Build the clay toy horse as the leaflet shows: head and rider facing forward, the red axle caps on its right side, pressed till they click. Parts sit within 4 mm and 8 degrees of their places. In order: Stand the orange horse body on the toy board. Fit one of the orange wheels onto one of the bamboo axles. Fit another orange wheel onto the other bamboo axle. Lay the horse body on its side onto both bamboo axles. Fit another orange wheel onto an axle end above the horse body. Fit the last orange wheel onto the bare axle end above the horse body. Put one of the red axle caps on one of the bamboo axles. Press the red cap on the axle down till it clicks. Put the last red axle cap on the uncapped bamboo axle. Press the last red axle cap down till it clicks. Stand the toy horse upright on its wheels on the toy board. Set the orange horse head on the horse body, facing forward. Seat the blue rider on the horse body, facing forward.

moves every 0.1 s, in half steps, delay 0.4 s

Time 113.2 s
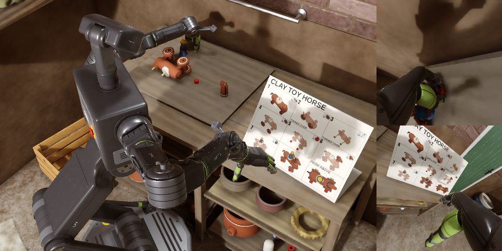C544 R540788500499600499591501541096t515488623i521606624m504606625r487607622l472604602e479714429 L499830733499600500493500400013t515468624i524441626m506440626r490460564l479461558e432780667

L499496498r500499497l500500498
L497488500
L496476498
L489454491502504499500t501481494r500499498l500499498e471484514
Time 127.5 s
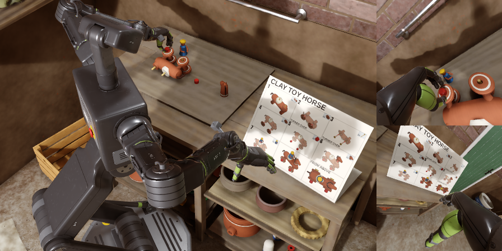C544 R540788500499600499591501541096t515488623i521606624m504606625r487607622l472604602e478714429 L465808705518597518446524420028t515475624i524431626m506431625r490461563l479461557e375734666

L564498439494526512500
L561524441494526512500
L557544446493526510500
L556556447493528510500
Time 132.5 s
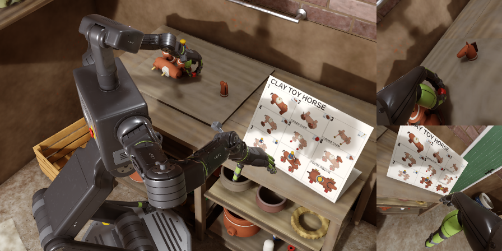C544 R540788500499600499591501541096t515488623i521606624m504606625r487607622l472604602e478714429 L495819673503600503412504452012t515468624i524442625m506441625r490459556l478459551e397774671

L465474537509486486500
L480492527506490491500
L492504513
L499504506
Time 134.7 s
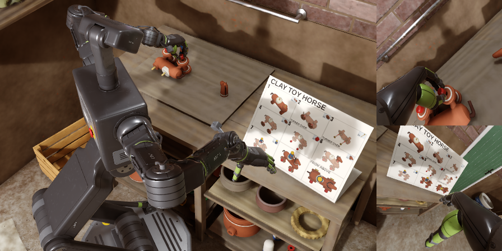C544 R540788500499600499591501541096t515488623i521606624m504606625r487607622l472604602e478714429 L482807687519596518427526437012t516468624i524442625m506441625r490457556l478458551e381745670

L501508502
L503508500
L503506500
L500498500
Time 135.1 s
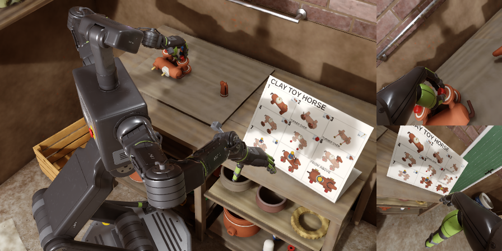C544 R540788500499600499591501541096t515488623i521606624m504606625r487607622l472604602e478714429 L482810687519596518427526437012t515468624i524442625m506441625r490457556l478458551e382747671

hold
hold
hold
hold
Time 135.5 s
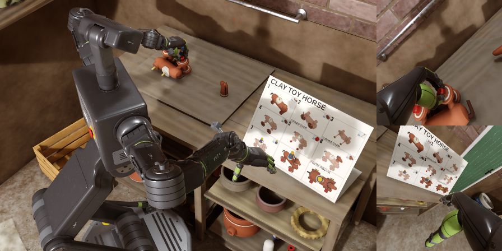C544 R540788499499600499591501541096t515488623i521606624m504606625r487607622l472604602e478714429 L483811688519596519427527437012t515468624i524443625m506441625r490457556l478458551e382748671

hold
L500500500t501488497i499506498m500507497
Lt500497499i500501499m500502499
Lt500501500i500498500m500498500
Lt500503500i500496500m500496500
Lt500504500i500496500m500496500
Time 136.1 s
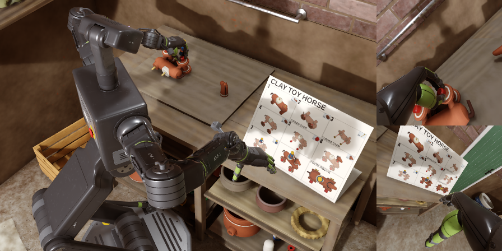C544 R540788500499600499591501541096t515488623i521606624m504606625r487607622l472604602e478714429 L482810688519596518427526437012t515468624i524443625m506441626r490457556l478458551e382748671

Lt500503500
Lt501500500i500496500m500497500r500502502l500501502
Lr500501504l500501503
L499496498m500499500r501503504l501502506
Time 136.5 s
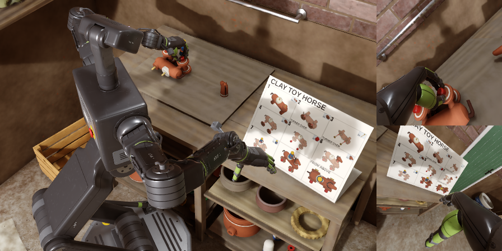C544 R540788500499600499591501541096t515488623i521606624m504606625r487607622l472604602e478714429 L482810688519596518427526437016t514470624i524440625m506438626r490457556l478458551e382748671

L496486495r500501506l501500504
L493480493r500501503l500500502
L492478496r500500502l500500502
L495482496r500500502
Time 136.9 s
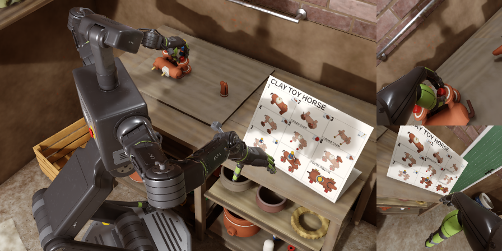C544 R540788500499600499591501541096t515488623i521606624m504606625r487607622l472604602e478714429 L482811688519596518427526437022t515472624i524436625m506435626r490458558l478459552e382748671

Lm501500500
Lr500500502l500500502
Lt500498500i500502500m500503500r500500502l501501502
Lt500495500i500504500m500506500
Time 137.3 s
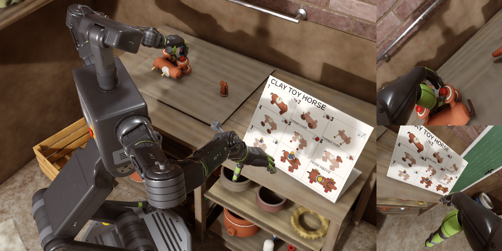C544 R540788500499600499591501541096t515488623i521606624m504606625r487607622l472604602e478714429 L481807687519596518427526437022t515472624i524435625m506434626r490460562l478460556e381744670

hold
Lt500496500i500504500m500506499
Lt500496500i500504500m500506500
Lt500496500i500504500m500505500
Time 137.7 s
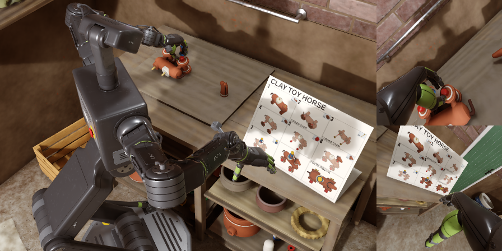C544 R540788500499600499591501541096t515488623i521606624m504606625r487607622l472604602e478714429 L481806686519596518427526437020t515471624i524436625m506436626r490460565l478461559e381743670

Lt500496500i500505500m500505500
Lt500496500i500505500m500505500
Lt500496500i500505500m500504500
Lt499496500i500505500
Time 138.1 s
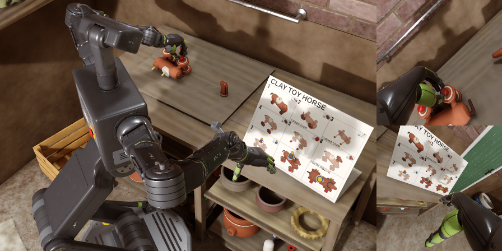C544 R540788500499600499591501541096t515488623i521606624m504606625r487607622l472604602e478714429 L481806686519596518427526437008t515465624i524441625m506443625r490460566l479461560e381743670

Lt499496500
L500502500t500496499i499502499m500502499
L501508502t501490496i498505498m499505497r500499498l500499498
L502510503t502485494i498507497m499508496r500500497l501500497
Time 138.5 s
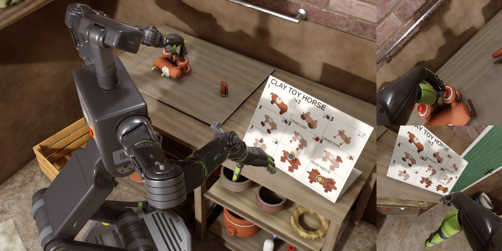C544 R540788500499600499591501541096t515488623i521606624m504606625r487607622l472604602e478714429 L481806686519596518427526437000t516461624i524447625m506449626r490460566l479461560e381743670

L501510502t500495498i499502499m500503499r500500497l501500497
L503512500t501494498i499502499m500504499r500500497l500500497
L503514500r500500497
L502518503r500499498
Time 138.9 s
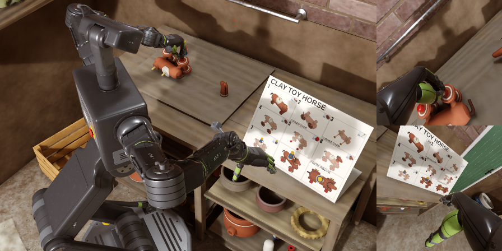C544 R540788500499600499591501541096t515488623i521606624m504606625r487607622l472604602e478714429 L481807687519596519427527437000t515458624i524449625m506450624r490459565l479461559e381743670

L502522503
L502524503r500499500
L501526504
hold
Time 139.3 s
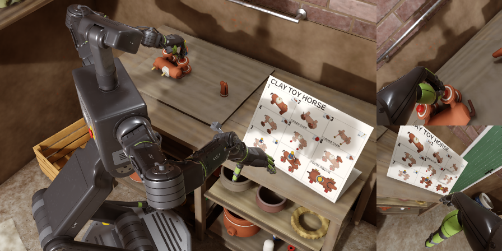C544 R540788499499600500591501541096t515488623i521606624m504606625r487607622l472604602e479714429 L481807687520596519427527437000t515458624i523449625m506452624r490460561l479460555e381744670

hold
L498514501
L494498499
L496492498t500497499i500501500m500500501r500500501l500500501
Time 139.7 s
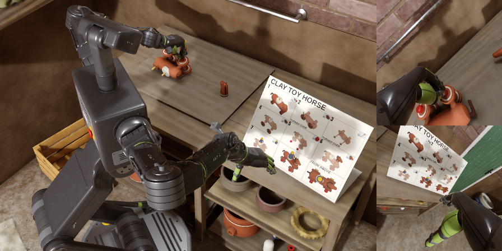C544 R540788499499600500591501541096t515488623i521606624m504606625r487607622l472604602e479714429 L482807687520596520427528438000t515458624i523449625m506452624r490459561l479460555e381745670

L499492498500500500500t500506500i501493501m500492501r500500502l500500502
Lt500514500i501487501m500484500r500502503
Lt500515501i501487501m500484500r500502503l500500502
Li500489500m500488500r500501503
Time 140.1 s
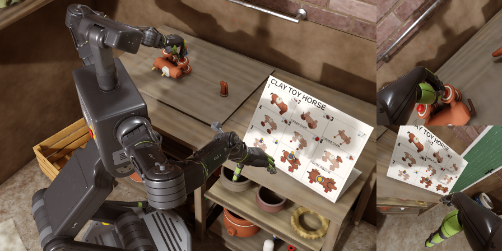C544 R540788500499600499591501541096t515488623i521606624m504606625r487607622l472604602e479715429 L481807687519596519427526437000t515458624i523449625m506451625r490459561l479460555e381744670

Lm500495500l500500502
hold
Lr500499501l501500501
hold
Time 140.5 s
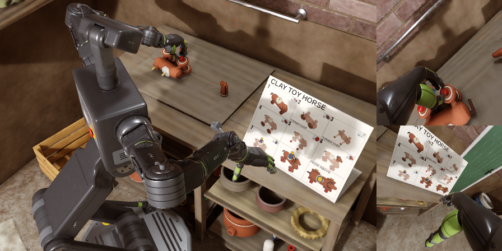C544 R540788500499600499591501541096t515488623i521606624m504606625r487607622l472604602e478714429 L481806687519596519427527437020t515471624i524437626m506436625r490461564l478461557e381743670

hold
L503506500
L504518502
L505522504
L505518504
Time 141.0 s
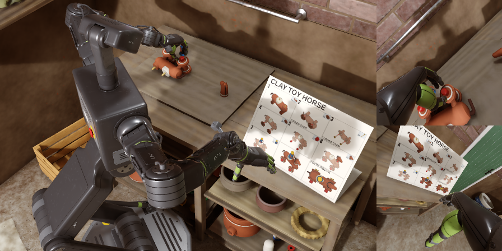C544 R540788500499600499591501541096t515488623i521606624m504606625r487607622l472604602e478714429 L481806687519596519427527437026t515474625i524433626m506433625r490460566l479461559e381743670

L502510503
hold
hold
Lt500493500i500506500m500505500
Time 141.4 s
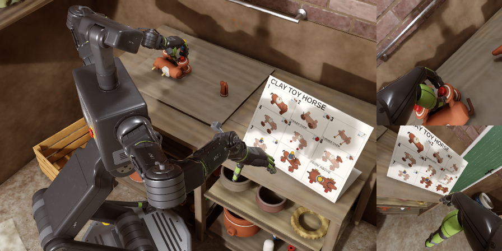C544 R540788500499600499591501541096t515488623i521606624m504606625r487607622l472604602e478714429 L482810687519596519427526437026t515474625i524433626m506433625r490460566l479460559e382746671

hold
Li500506500m500505500
Lt500494500i500507500m500505500
Lt500498499i499502499m500501500
Lt500491497i499504498m500503498r500500499
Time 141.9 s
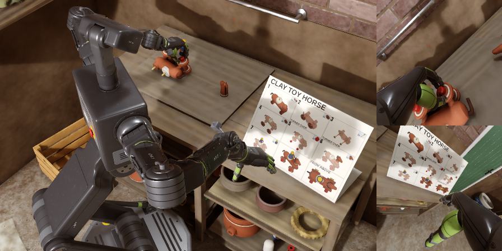C544 R540788500499600499591501541096t515488623i521606624m504606625r487607622l472604602e478714429 L482811687519596519427526437021t515471625i524435626m506435625r490460566l479460559e382747671

Lt501484494i498507497m500506497r500500497l500500497
Lt502480493i498510497m500508496
Lr500500497
L499494498m499509497r500500497l501500498
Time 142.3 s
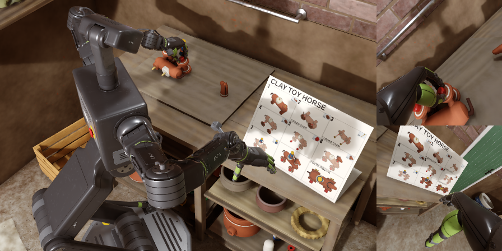C544 R540788500499600499591501541096t515488623i521606624m504606625r487607622l472604602e478714429 L482811687519596519427527437015t515468625i524439626m506438626r490460566l479460559e382747671

L499492498l501499498
Lr500500497l501499498
Lr499500497l500500498
hold
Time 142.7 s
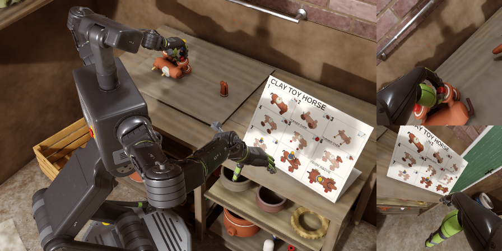C544 R540788500499600499591501541096t515488623i521606624m504606625r487607622l472604602e478714429 L482811688519596519427526437012t515466624i524439626m507438625r491460563l479460556e382747671

Lr500499497l500500498
hold
hold
Lr499499499l500499499
L500496497
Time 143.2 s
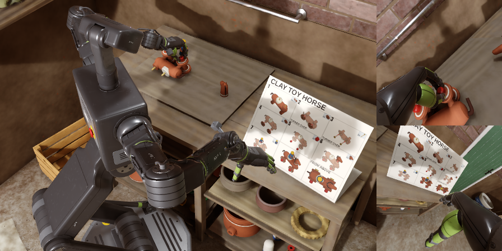C544 R540788500499600499591501541096t515488623i521606624m504606625r487607622l472604602e478714429 L481811687519596519427526437012t515466624i524439626m506439625r490460558l479460553e382746671

hold
Lr500498499l500499499
hold
hold
Lt501488496i499506498m500505498
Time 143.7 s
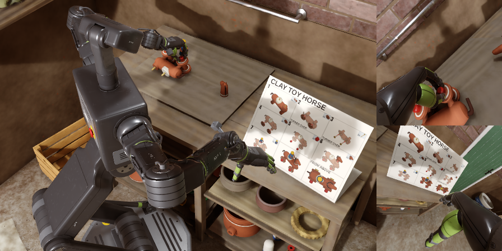C544 R540788500499600499591501541096t515488623i521606624m504606625r487607622l472604602e478714429 L481810687519596519427526437012t515466624i524439626m506439625r490459557l478459551e382746671

Lt500497499i500501499m500501499r500501500
Lt500502500i500498500m500498500
Lt500503500i500496500m500496500
Lt500505500i500494500m500494500r500500501l500501501
Lt500505500r500501502l501503503
Li500498500m501498500r500502506l500501504
Lr500501505l501502504
L499496498l500501506
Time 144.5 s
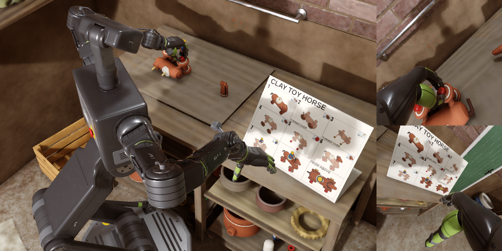C544 R540788500499600499591501541096t515488623i521606624m504606625r487607622l472604602e478714429 L482810687519596519427527437018t515469624i524436626m506436625r490458556l478458551e382746671

L498490497r500500502
L492482499502500499500t500508500i500492500m500492500r500500502
L481472501504500495500t500520500i500480500m500480500r500500502
L465470503507498493500t500524500i500476500m500476500r500500502l501500501
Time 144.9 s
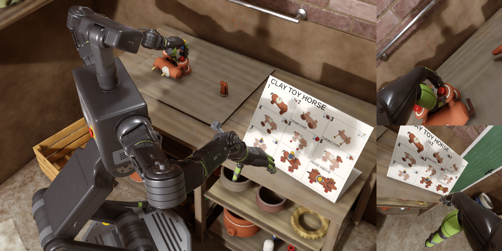C544 R540788500499600499591501541096t515488623i521606624m504606625r487607622l472604602e478714429 L481810687519596519427527437026t515473624i524433626m506433625r490459561l479460555e382746671

L448488503509498491500r500500502
L438510503506500491500r500500502
L436528500503500493500
L443538497502500496500
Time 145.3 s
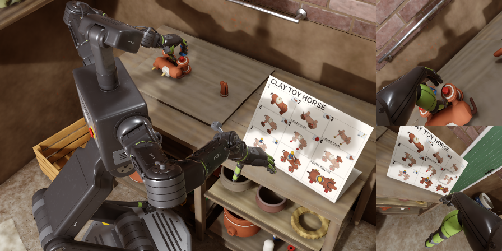C544 R540788500499600499591501541096t515488623i521606624m504606625r487607622l472604602e478714429 L478806687521595521428530438050t515485625i524420626m507420626r490459564l478461559e380740669

L460532496
L476520498
L490508500
hold
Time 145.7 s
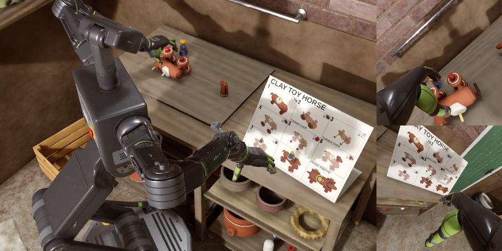C544 R540788500499600499591501541096t515488623i521606624m504606625r487607622l472604602e478714429 L465809688527593525430537439076t515499624i524408626m507408625r490459566l479461560e374728664

hold
hold
hold
hold
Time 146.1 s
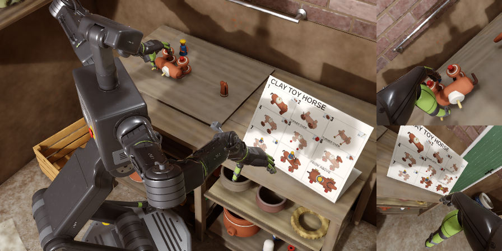C544 R540788500499600499591501541096t515488623i521606624m504606625r487607622l472604602e478714429 L460812687527593525430537439076t515499624i524408626m507408625r490459566l479461560e372728662

hold
L501500502
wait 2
L504508502
L506518505
L511530509
L514538512
L515544514
L514544512
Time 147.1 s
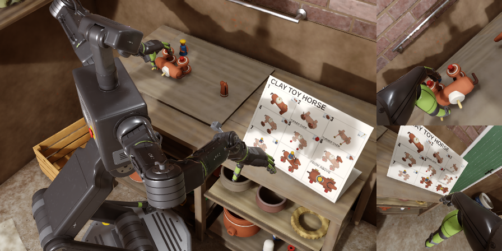C544 R540788500499600499591501541096t515488623i521606624m504606625r487607622l472604602e478714429 L461813688527593525430537439076t515499624i524408626m507408625r490459566l479461560e372729663

L510534507
L508520504
L504508502
hold
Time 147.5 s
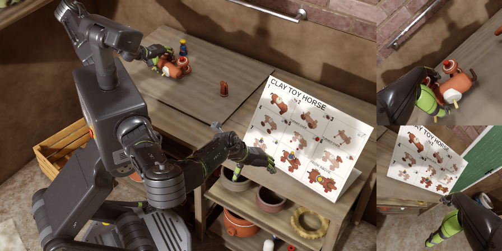C544 R540788500499600499591501541096t515488623i521606624m504606625r487607622l472604602e478714429 L463821690527593525430537439076t515499624i524408626m507408625r490459566l479461560e375736666

hold
Lt500495500i500504500m500505500
hold
Li500504500
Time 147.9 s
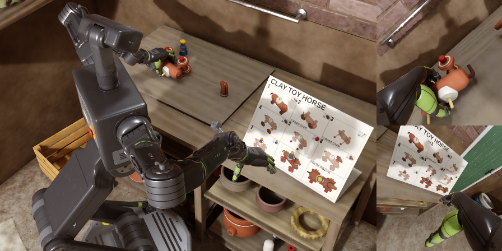C544 R540788500499600499591501541096t515488623i521606624m504606625r487607622l472604602e478714429 L465826691527593525430537439076t515499624i524408626m507408625r490459566l479461560e377741668

Lt500494500m500502500l500500499
Lt501487500i500505500m500505499r500500497l500500498
Lt501483499i499508500m500508499l501500497
Lt500502500i500499500m500499500r500500501l500500501
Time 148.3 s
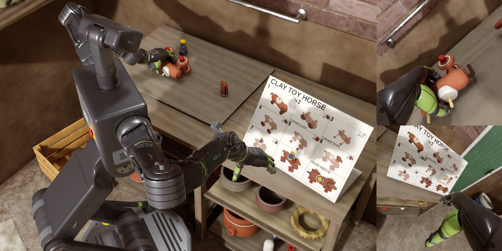C544 R540788500499600499591501541096t515488623i521606624m504606625r487607622l472604602e478714429 L464826691527593525430537439070t515496624i524411626m507412625r490459566l479461560e377741668

Lt500507500r500500502
Lt499509500l500500502
Lt500504500
hold
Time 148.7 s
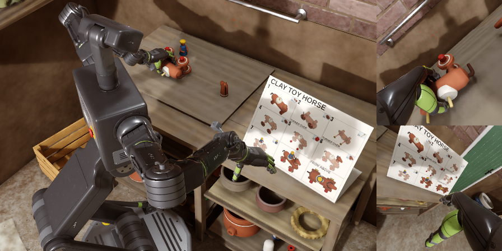C544 R540788500499600499591501541096t515488623i521606624m504606625r487607622l472604602e478714429 L464827692527593525430537439054t515487624i523418626m507418624r490459563l479461558e377741668

Lt500494500i500505500m500506500
Lt500488500i500511500m500512500
Lt500488500i500511500m500512500
Lt500501500i500512500m500512500
Lt500494499i500502499m500503499
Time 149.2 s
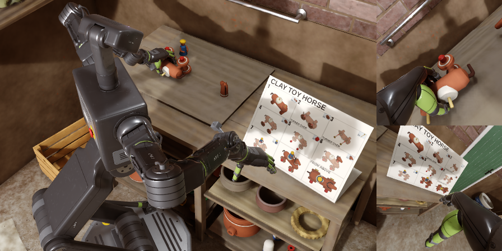C544 R540788500499600499591501541096t515488623i521606624m504606625r487607622l472604602e478714429 L465827692527593525430537439066t515493624i524412626m507413625r490459566l479461560e377741668

Lt501477496i499508498m499509497r500500498l500499498
Lt503460490i498514497m499514495r500500497l501500497
Lt504459489i498518497m499518495
Lt504458488i498521496m499521494r500500497l501500497
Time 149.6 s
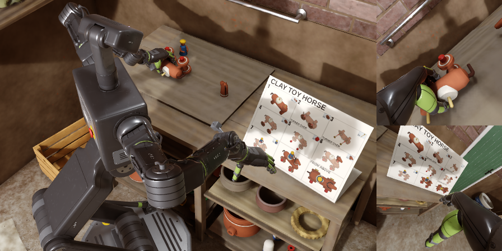C544 R540788500499600499591501541096t515488623i521606624m504606625r487607622l472604602e478714429 L465827692527593525430537439053t515489625i524421626m507421626r490459566l479461560e377741668

Lr500500497
Ll500500498
Lm500520494r500500497l500500498
hold
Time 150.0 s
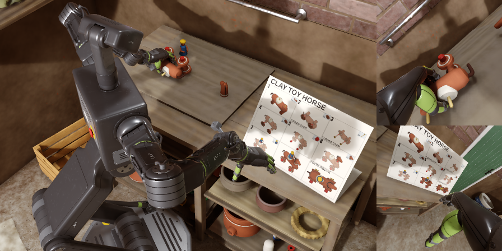C544 R540788500499600499591501541096t515488623i521606624m504606625r487607622l472604602e478714429 L465827692527593525430537439050t515486624i523421625m506421625r490459563l479461557e377741668

L502496499r500499497l500499498
L502488499
L502474499
L502452499r499499498l500499499
L502438499498498501500
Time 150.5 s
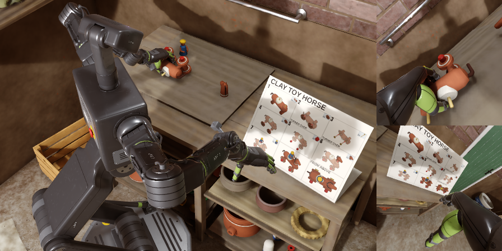C544 R540788500499600499591501541096t515488623i521606624m504606625r487607622l472604602e478714429 L465827692527593525430537439050t515487624i523422625m506422625r491460559l479461554e377741668

L505438494491494501500
L509450491484492502500i499519496r500499499l500499499
L515468489476490505500
L517480490470486507500
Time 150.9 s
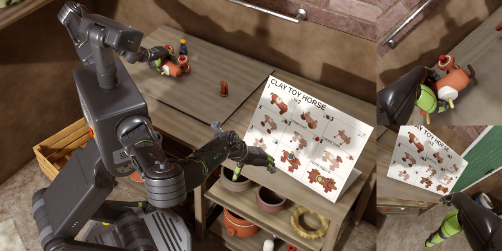C544 R540788500499600499591501541096t515488623i521606624m504606625r487607622l472604602e478714429 L465823692527593525430536438050t515487624i523423625m506423625r490459557l479460552e376738667

L519486489469484505500
L519486489469484505500
L518484487467486506500
L519484489467486506500
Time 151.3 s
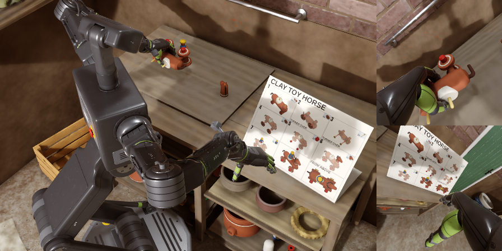C544 R540788500499600499591501541096t515488623i521606624m504606625r487607622l472604602e478714429 L466814690522596515433526430050t515487624i524423625m506423625r490458556l478458551e375732665

L519486489469484505500
L518486487469484505500
L516486488469484505500
L516486488469484505500
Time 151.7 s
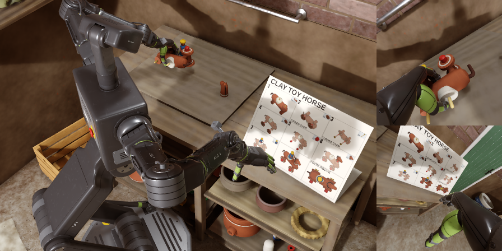C544 R540788500499600499591501541096t515488623i521606624m504606625r487607622l472604602e478714429 L470813687516598492441503419050t515487624i524422625m506423625r490457556l478458551e379732667

L516486488469486505500
L516486488467486506500
L516488488467484506500
L516490488470486507500
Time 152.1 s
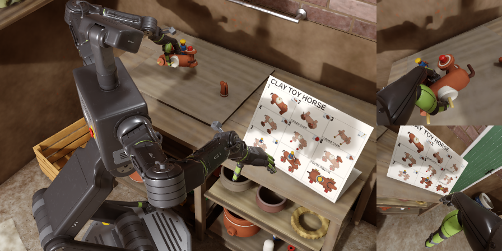C544 R540788500499600499591501541096t515488623i521606624m504606625r487607622l472604602e478714429 L473811684513595470452480415050t515487624i524422625m506422625r490457556l478458551e381740670

L516490488470486507500
L515490487469486508500
L515490487469484508500
L515490487469484505500
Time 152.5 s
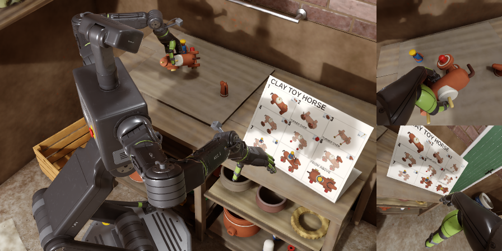C544 R540788500499600499591501541096t515488623i521606624m504606625r487607622l472604602e478714429 L477810681513585449464456418050t515487624i524422625m506422625r490457556l478458551e385757672

L515492487469486505500
L512492486470486507500
L512492486469484508500t503460488i498522496m499522493
L512492486469484508500
